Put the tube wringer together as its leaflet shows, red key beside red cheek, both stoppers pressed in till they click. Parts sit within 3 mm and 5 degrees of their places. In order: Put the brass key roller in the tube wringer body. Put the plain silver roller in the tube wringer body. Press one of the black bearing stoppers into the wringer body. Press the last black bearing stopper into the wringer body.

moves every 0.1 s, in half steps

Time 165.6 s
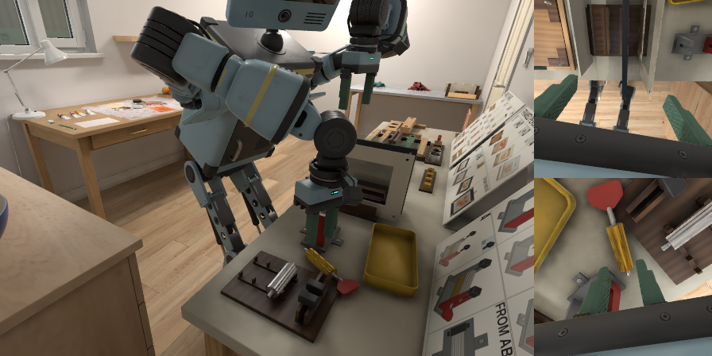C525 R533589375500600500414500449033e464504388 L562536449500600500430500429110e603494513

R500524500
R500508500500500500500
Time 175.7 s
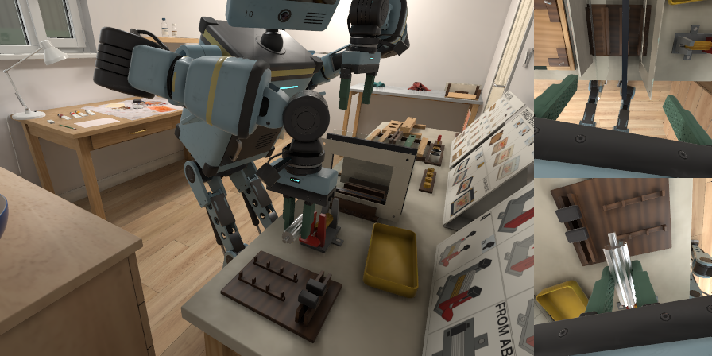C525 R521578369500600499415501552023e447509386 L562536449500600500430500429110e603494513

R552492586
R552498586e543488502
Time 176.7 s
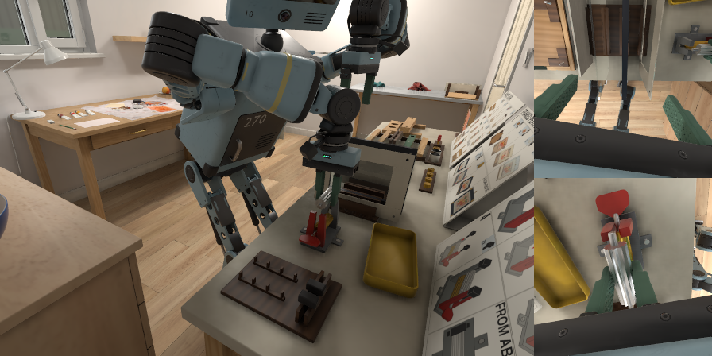C525 R540580399502600499415503552023e466504388 L562536449500600500430500429110e603494513

hold
hold
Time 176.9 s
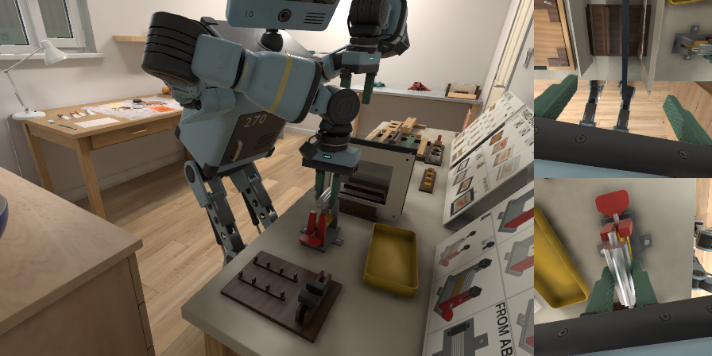C525 R540580399502600499415503552023e466504388 L562536449500600500430500429110e603494513

R500510500
R499522502
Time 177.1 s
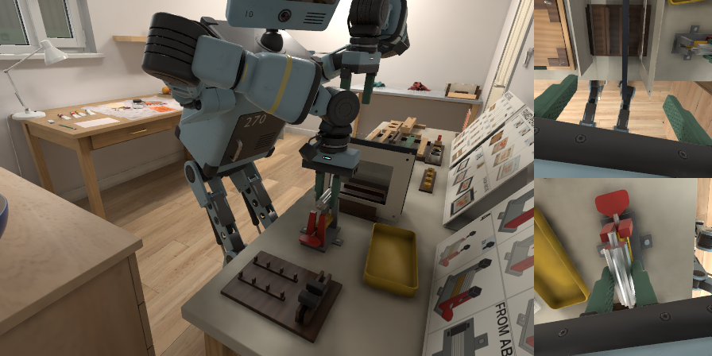C525 R540581399502600499415503552023e466504388 L562536449500600500430500429110e603494513

R499526502
R498524499
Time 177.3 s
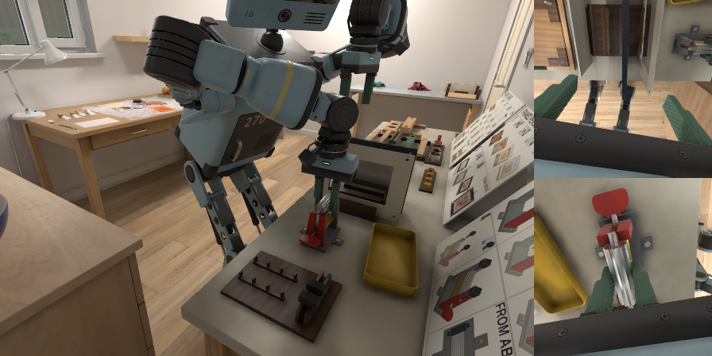C525 R540584399502600499415503552023e467506388 L562536449500600500430500429110e603494513

R498526499
R499532502501502498500e504522495
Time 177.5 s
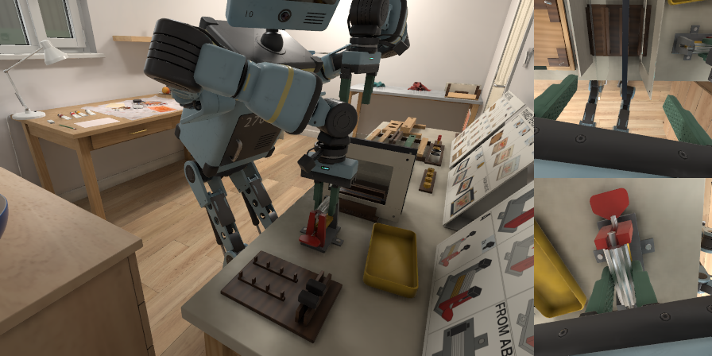C525 R540587399502600499415503552023e467507387 L562536449500600500430500429110e603494513

R499532502
R498526501
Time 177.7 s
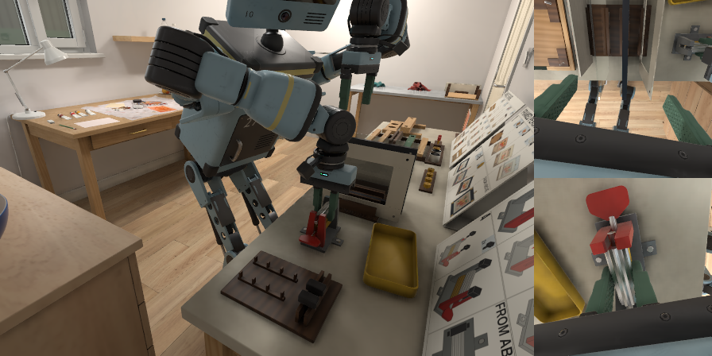C525 R540591399503600499415503552023e467509387 L562536449500600500430500429110e603494513

R498516501
hold
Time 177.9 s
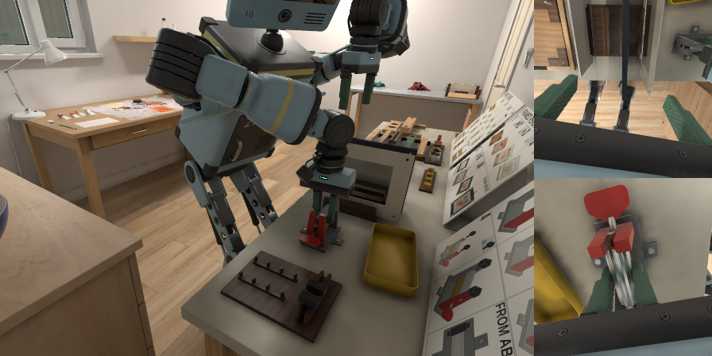C525 R540592399503600498415504552023e468510387 L562536449500600500430500429110e603494513

hold
R498502501500500500525
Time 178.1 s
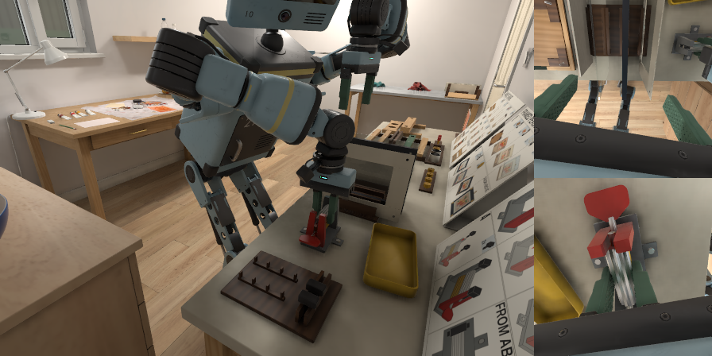C525 R540592399503600498415504552023e468510387 L562536449500600500430500429110e603494513

hold
hold
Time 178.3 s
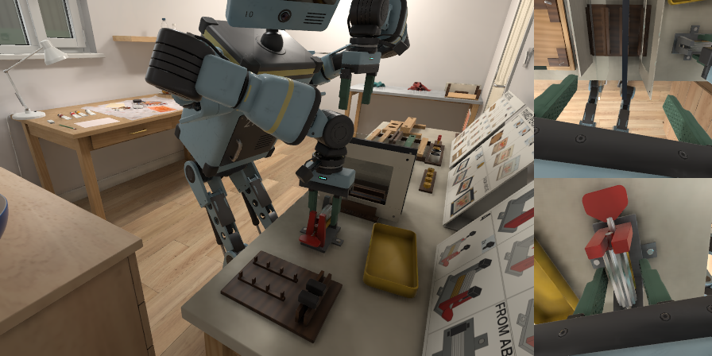C525 R540592400503600498415504552041e468510387 L562536449500600500430500429110e603494513

hold
R501496498
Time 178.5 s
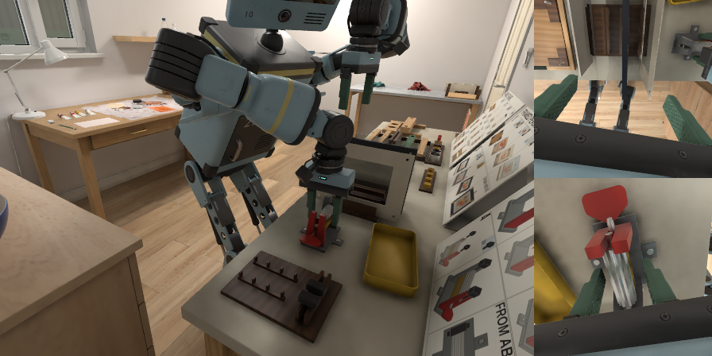C525 R540592400503600498415504552048e468510387 L562536449500600500430500429110e603494513

R501478498
R499456496
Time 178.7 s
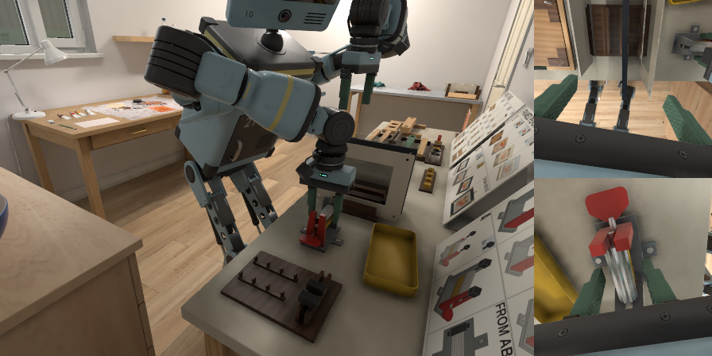C525 R540589399503600498415504552048e467509387 L562536449500600500430500429110e603494513

R496438480
R492432456499500502500
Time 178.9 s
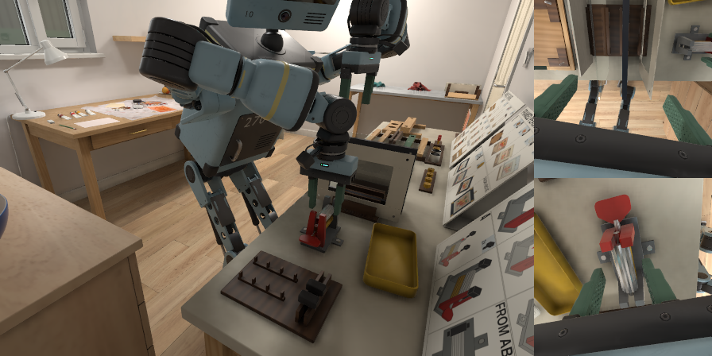C525 R539582396503600498415504552048e465506387 L562536449500600500430500429110e603494513

R484452426e470498497
R478478406501500502500
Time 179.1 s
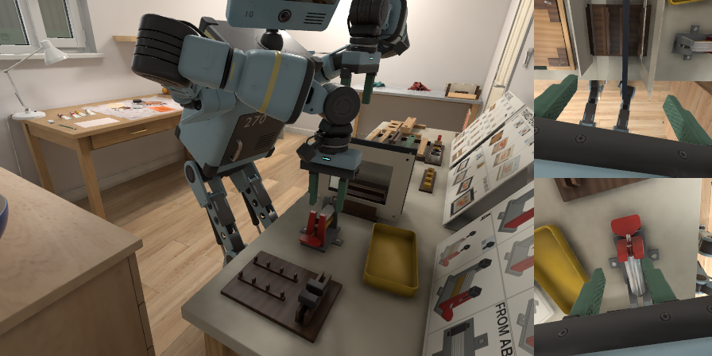C525 R538578391503600498415503552048e462505387 L562536449500600500430500429110e603494513

R473496394
R474500390501500502500
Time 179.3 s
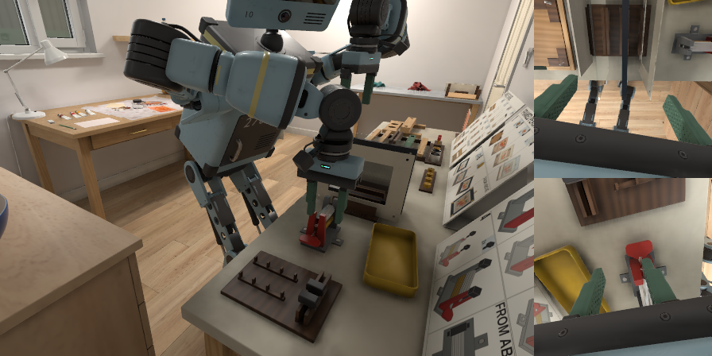C525 R534577376502600499415502552048e459507386 L562536449500600500430500429110e603494513

R474502392
R475502395499500502500
